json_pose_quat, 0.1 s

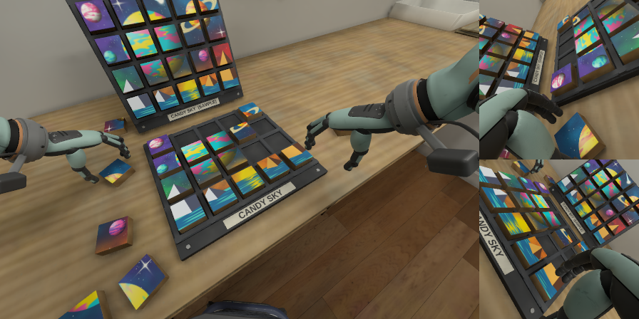R 470 -134 85, 0 0 -100, 64 76 0, 61, tips 13 2 105, 18 76 105, 3 76 106. L 455 307 38, 0 0 -100, -90 43 0, 61, tips 13 -2 104, 18 -76 105, 3 -76 105. Base. Head 4 32. Camera 256 7 334, 61 6 -79, 7 -100 -3
{"right": {"position": [0.470, -0.134, 0.085], "rotation": [0.002, 0.343, 0.939, -0.001], "gripper": 0.061, "thumb": [0.013, 0.002, 0.105], "index": [0.018, 0.076, 0.105], "middle": [0.003, 0.076, 0.106]}, "left": {"position": [0.455, 0.307, 0.038], "rotation": [0.001, 0.533, -0.846, 0.001], "gripper": 0.061, "thumb": [0.013, -0.002, 0.104], "index": [0.018, -0.076, 0.105], "middle": [0.003, -0.076, 0.105]}, "base": [0.000, 0.000, 0.000], "head": [0.076, 0.566]}

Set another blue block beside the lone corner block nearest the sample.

{"right": {"position": [0.471, -0.134, 0.085], "gripper": 0.062}, "left": {"position": [0.455, 0.307, 0.031], "gripper": 0.054, "thumb": [0.013, -0.007, 0.104], "index": [0.018, -0.071, 0.105], "middle": [0.003, -0.071, 0.105]}, "head": [0.074, 0.564]}
